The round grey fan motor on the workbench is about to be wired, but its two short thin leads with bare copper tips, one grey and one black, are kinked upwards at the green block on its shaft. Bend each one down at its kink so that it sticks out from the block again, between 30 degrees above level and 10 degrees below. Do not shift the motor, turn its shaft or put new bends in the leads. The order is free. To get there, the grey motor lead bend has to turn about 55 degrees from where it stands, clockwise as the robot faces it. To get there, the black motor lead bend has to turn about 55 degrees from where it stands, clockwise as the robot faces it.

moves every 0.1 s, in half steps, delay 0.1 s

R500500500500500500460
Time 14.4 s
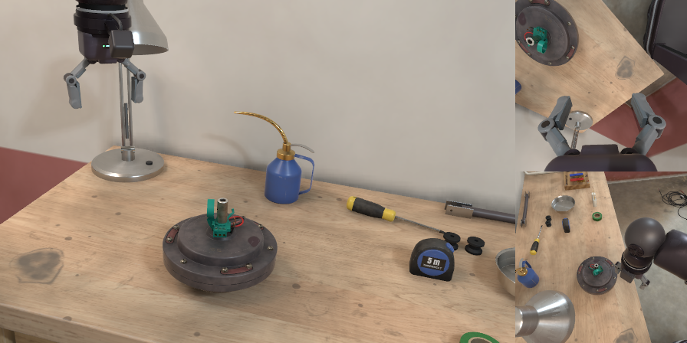C525 R452555412500600500414500448070e431506397

R506500500501494501460
R513500499504486504460
R523500498508478506460
R530498497510470507469
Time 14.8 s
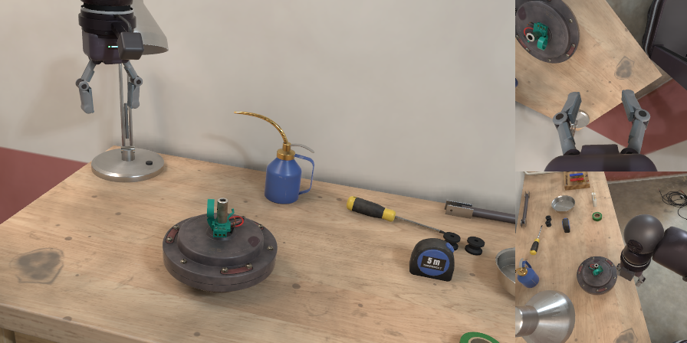C525 R454555412497600503420499440037e435506396

R531498498511466509500
R533498500512466508500
R534496498514466506500
R534496498514466506500
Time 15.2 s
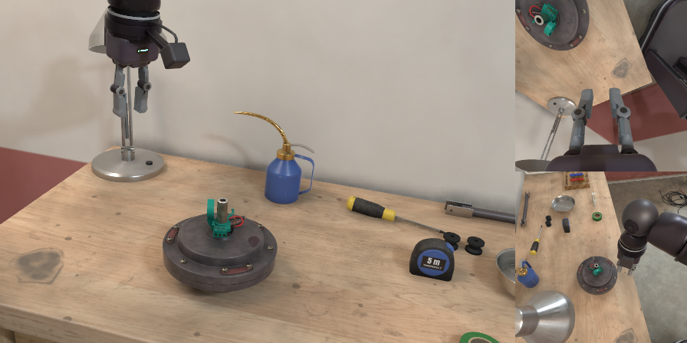C525 R460554412491599509435501424020e442506394

R533496500513466505500
R533496500513466505500
R533494500515466505500
R534494498517468503500
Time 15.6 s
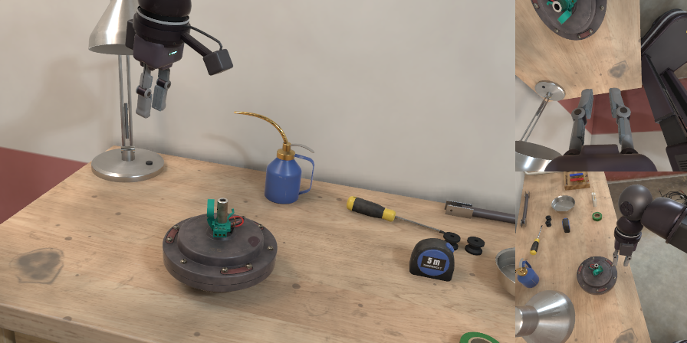C525 R468553412482597517459509409020e455506391

R534494498517468503500
R531492501517468503500
R534492501518468502500
R534492501518468502500
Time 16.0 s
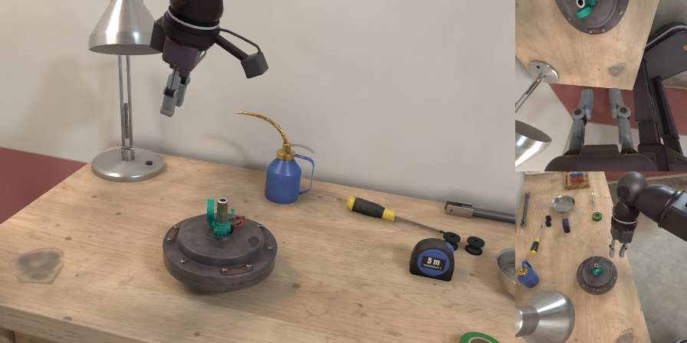C525 R476552412475594525482520404020e465506389

R534492501517468501500
R534490501518468499500
R533490500521470499500
R531488501521470499500
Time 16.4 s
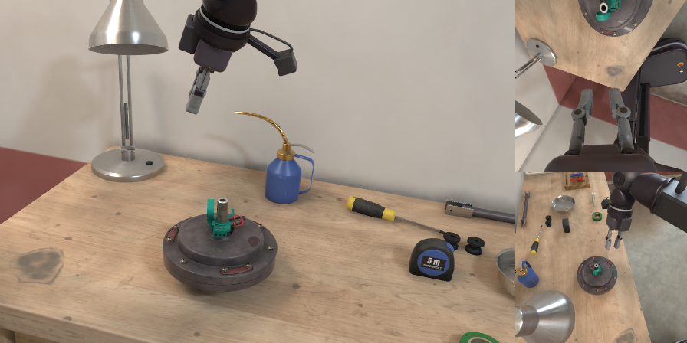C525 R482550412469590530502532405020e473506387

R532488503521470499500
R534488504521470499500
R534488501523470498500
R532488503523472495500
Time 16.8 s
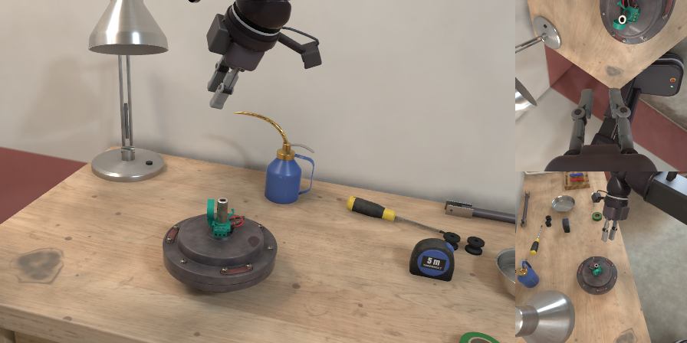C525 R490547413461584537526549416020e486506385

R532486503523472495500
R532486503524472497500
R532486503524472497500
R532484503526474495500
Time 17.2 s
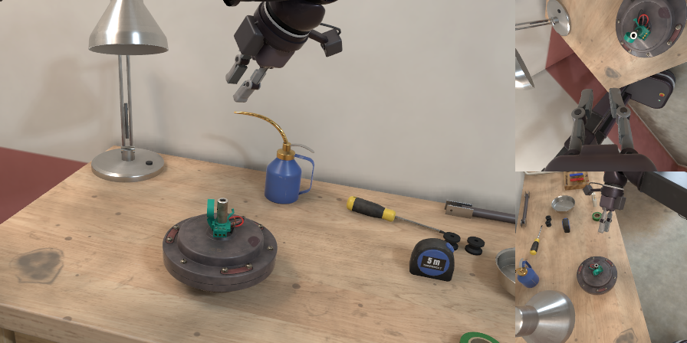C525 R496545413456579542541560431020e493506384

R528486504523478495500
R520490504516484496500
R513494502510490499500
R506496500504496499500
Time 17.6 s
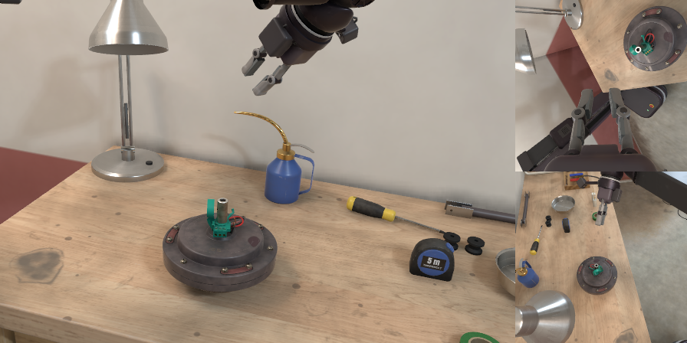C525 R502542414451574547552568448020e502506383

hold
hold
R499500499
R500506500e500506500
R500516500e500516500
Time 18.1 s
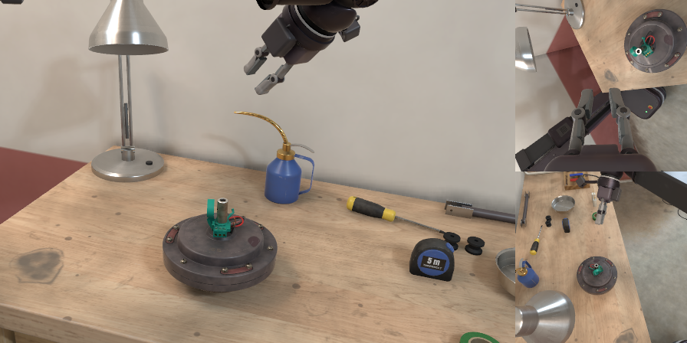C525 R502542414452574547553568449020e502506382

R500528500e500528500
R500538500e500538500
R501546499e500542500
R501554499e497544503
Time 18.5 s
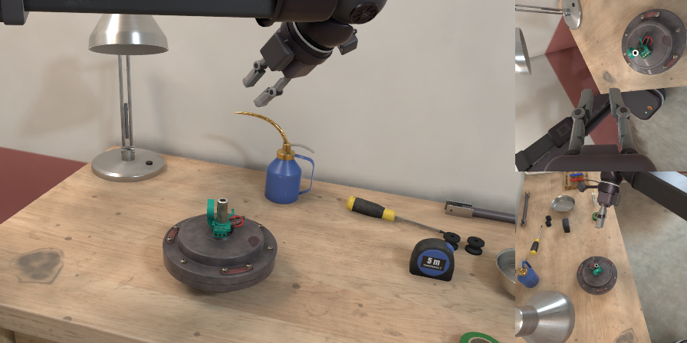C525 R502547414452574547553568449020e502511382

R500556500e497544503
R500554500e497544503
R500552500e500544500
R500554500e499544501
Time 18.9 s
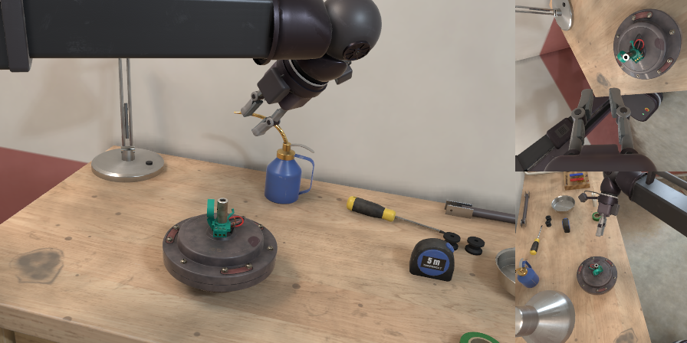C525 R502558414452575546554566448020e501521383

R499552499e499544501
R499550499e500544500
R500554500e500544500
R501552499e501544501
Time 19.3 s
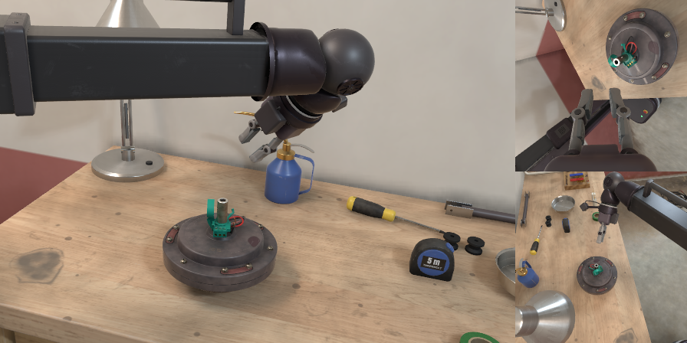C525 R502569414452575546554566448020e501534383

R500550500e500544500
R500552500e500544500
R500552500e500544500
R500552500e500544500
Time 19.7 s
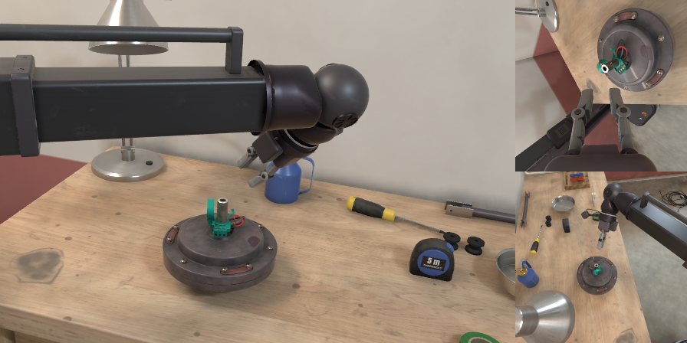C525 R502579414453575546554566448020e501544383

R500552500e500544500
R501552499e500544500
R501548499e501544499
R500540500e503544497
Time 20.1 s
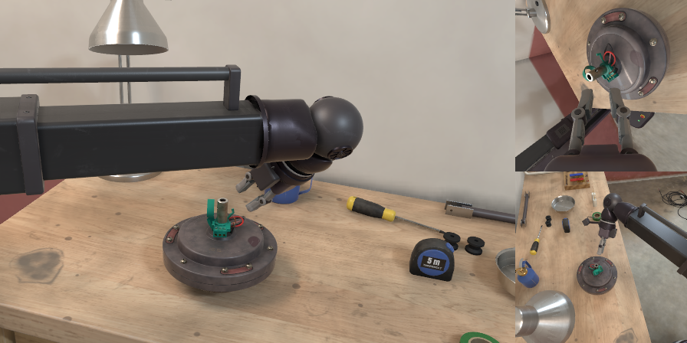C525 R502589414452575546554566448020e502554383

R500530500e503534497
R499516499e501518499
R499504499
hold
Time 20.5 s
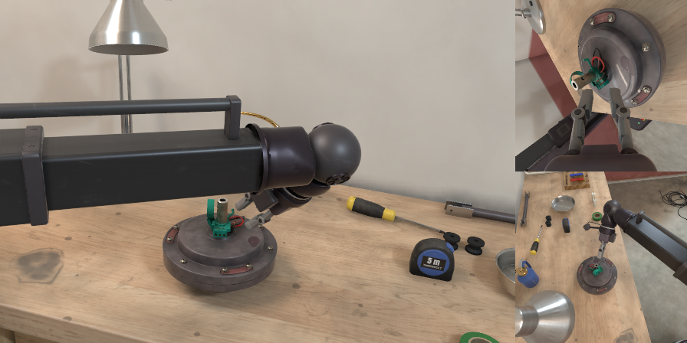C525 R502595414452574547553568449020e502559382

hold
hold
R496506504497500497500
R490512510493498493500
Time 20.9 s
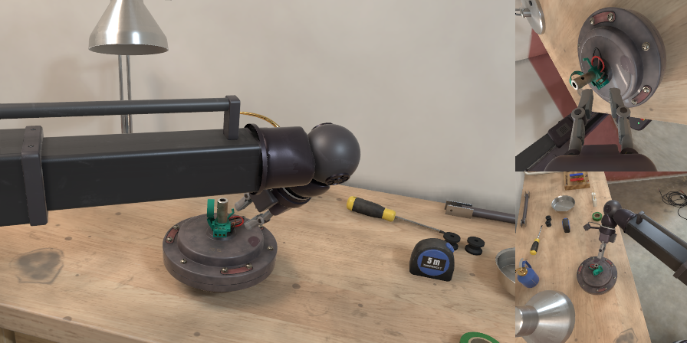C525 R502595414452574547553567448020e502558382

R487514512490498490500
R488514514490500490500
R490512510492500491500
R494510505492500494500
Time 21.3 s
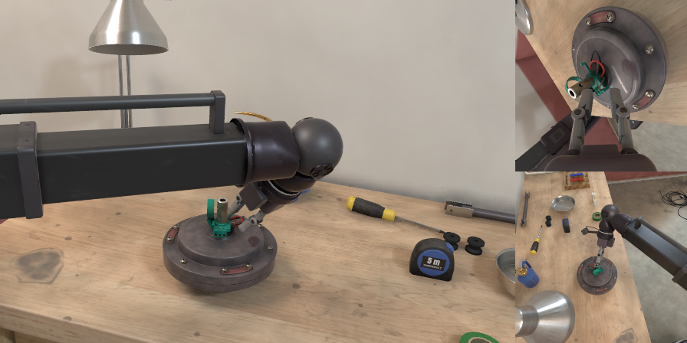C525 R499598417457581541558559444020e496559388

R498508504493500495500
R498506504495500494500
R499506501495500494500
R499504499496500496500
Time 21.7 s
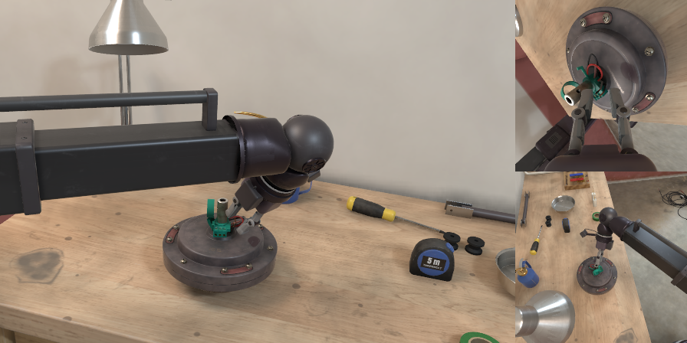C525 R499600418460584537560554442020e494559390

R502502496497500497500
R505502493497500497500
R507504490496500496500
R507504490496500496500
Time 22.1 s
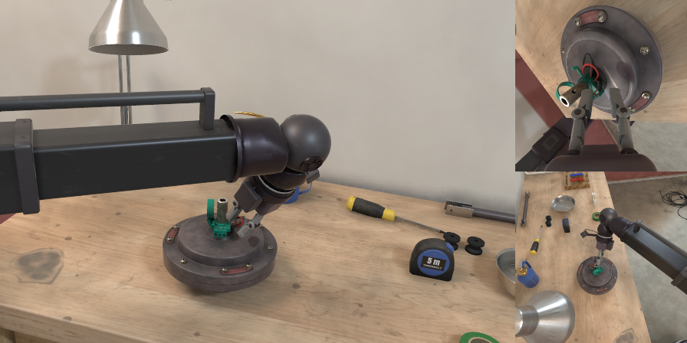C525 R499600417462585536561552441020e494559390

R507506490495500494500
R507506490495500494500
R506506492495500494500
R505506493493500493500
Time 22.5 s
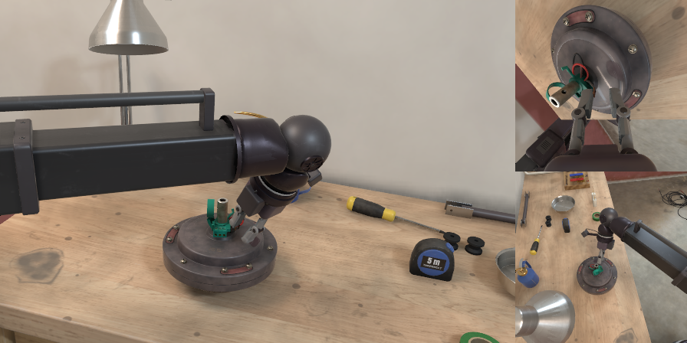C525 R501602415466588532564547439020e494559389

R503506494493500493500
R503504497495500494500
R501504499
hold
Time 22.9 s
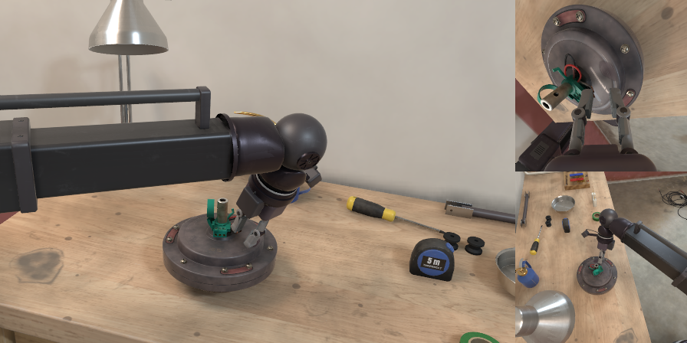C525 R501603414470591529566542437020e493559390

hold
hold
R502492496505500506500
R503486494512500513500
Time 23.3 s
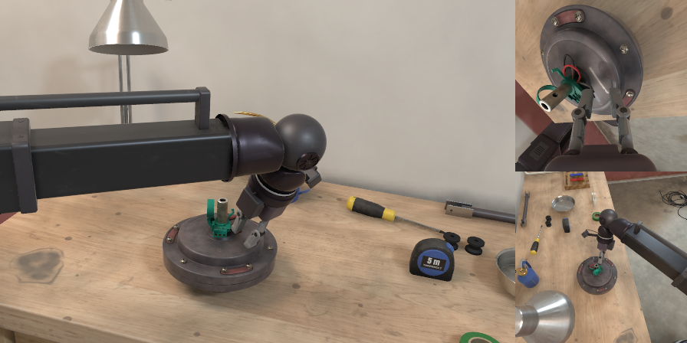C525 R501603414469591529565542437020e493559390

R505480490516500518500
R503474486519500521540
R499470479522500521540
R494466473522500521540
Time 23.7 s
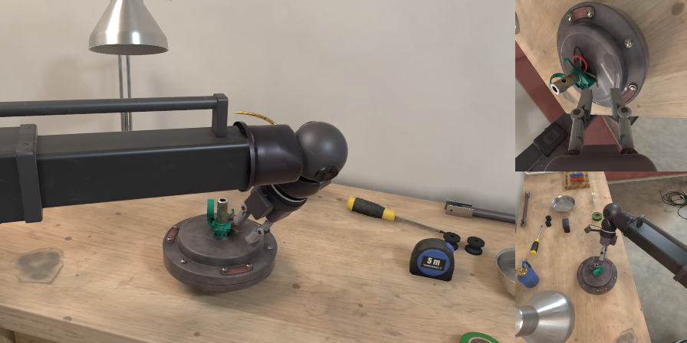C525 R502597411456580542557560445031e500558382

R489468467520500522540
R483466464519500521500
R481470468516500518500
R484476474512500513500
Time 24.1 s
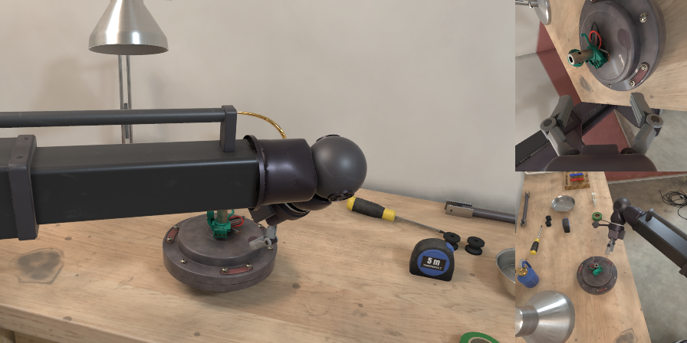C525 R499591404447567551548574453070e501558373

R491488487507498507500
hold
hold
hold
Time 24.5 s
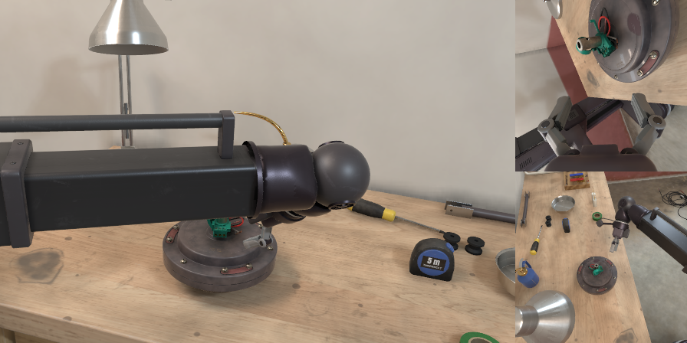C525 R498589402443563553545578457070e501558369

hold
hold
hold
hold
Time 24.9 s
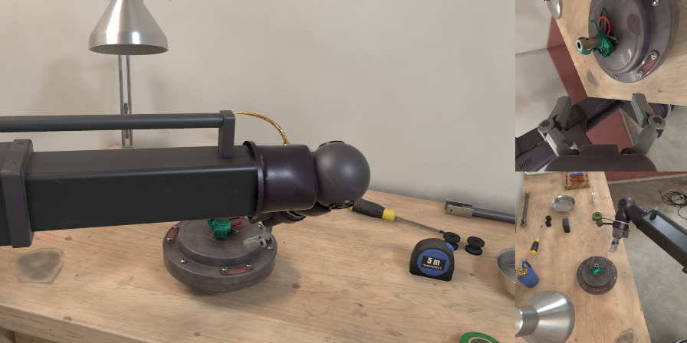C525 R498589402443563553545578457070e501558369

hold
hold
hold
hold
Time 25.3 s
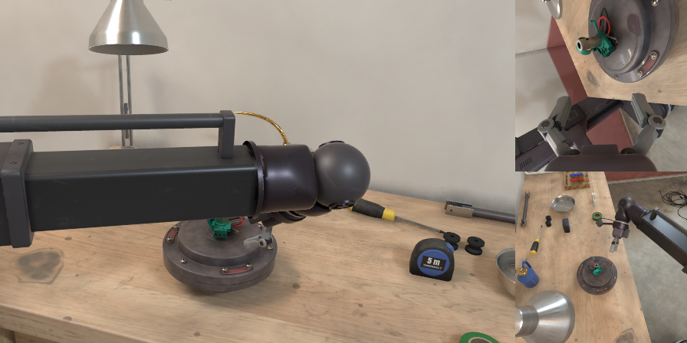C525 R498589402443563553545578457070e501558369

done
